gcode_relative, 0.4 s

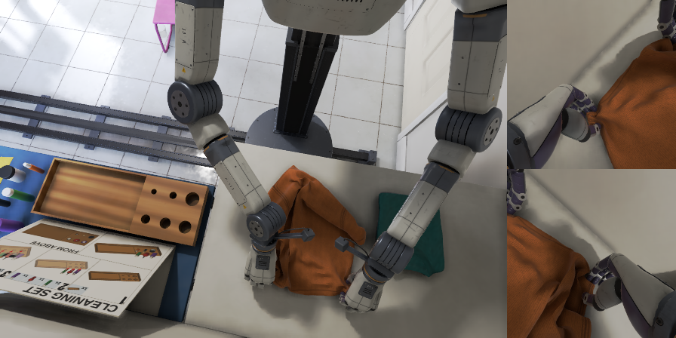R 611 -18 16, 0 0 -100, 100 8 0, 24, tips 14 26 125, 21 64 126, 4 65 125, -13 65 121, -28 67 109. L 624 209 16, 0 0 -100, -98 18 0, 23, tips 14 -27 124, 21 -64 125, 4 -65 125, -13 -63 122, -28 -67 109. Base. Camera 600 -39 893, -29 -8 -95, -19 98 -2

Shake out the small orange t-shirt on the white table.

T1 G91 G1 X-0.6 Y-0.3 Z1.2 A0.0 B0.0 C0.0 S7.2
T1 M100 (thumb) -0.7 5.4 -0.3
T1 M100 (index) 0.0 -7.3 -0.3
T1 M100 (middle) 0.0 -6.1 0.0
T1 M100 (ring) 0.0 -6.1 0.0
T1 M100 (little) -0.1 -6.3 0.0
T2 G91 G1 X0.0 Y0.0 Z0.0 A0.0 B0.0 C0.0 S8.4
T2 M100 (thumb) 0.8 -4.4 0.4
T2 M100 (index) 0.0 6.1 0.1
T2 M100 (middle) 0.0 6.4 0.1
T2 M100 (ring) 0.0 7.5 0.1
T2 M100 (little) 0.1 6.3 0.0
